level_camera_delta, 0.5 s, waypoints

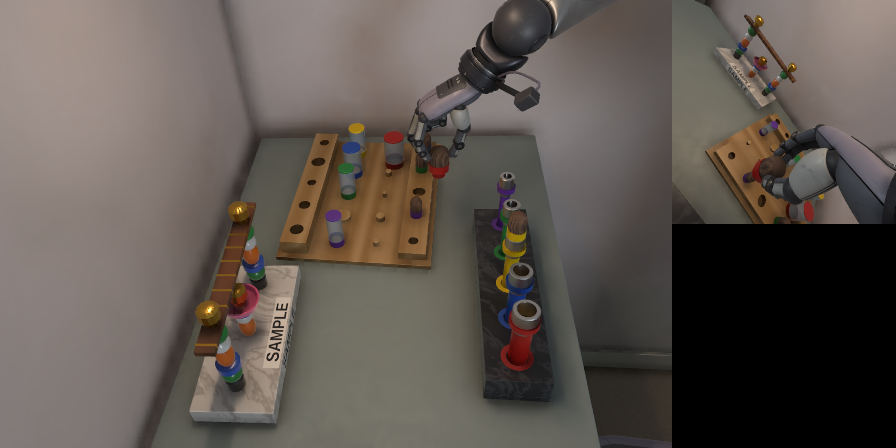R 98 516 686, -1 100 0, -100 -1 3, 24, tips 13 20 104, 19 57 105, 6 56 105, -8 34 48. Base. Camera 687, -7 68 73, 99 10 0

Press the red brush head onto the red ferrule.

R531447368500485499485t500509498i499496499m500496498r500501499 B500500500
